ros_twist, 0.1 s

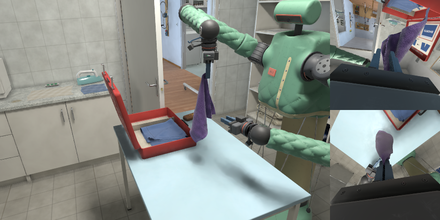R 639 45 482, 0 0 -100, -50 -87 0, 3. L 582 130 275, 16 -99 -5, 99 16 0, 25. Base. Camera 1218 1010 808, -31 -86 -41, -93 36 -4

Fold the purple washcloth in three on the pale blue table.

right_twist: {linear: {x: 0.000, y: 0.000, z: 0.000}, angular: {x: 0.00, y: 0.00, z: 0.00}}
right_gripper: {position: 0.000}
left_twist: {linear: {x: -0.019, y: -0.089, z: 0.020}, angular: {x: 0.00, y: 0.00, z: 0.00}}
left_gripper: {position: 0.022}
cmd_vel: {linear: {x: 0.000, y: 0.000}, angular: {z: 0.00}}
